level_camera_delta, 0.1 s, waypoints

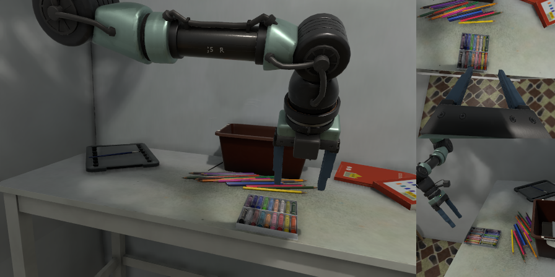R 164 166 454, 16 84 52, 95 0 -30, 60. Camera 1154, 1 21 98, 100 -4 0

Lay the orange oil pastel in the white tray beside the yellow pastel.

R498494496500500500500
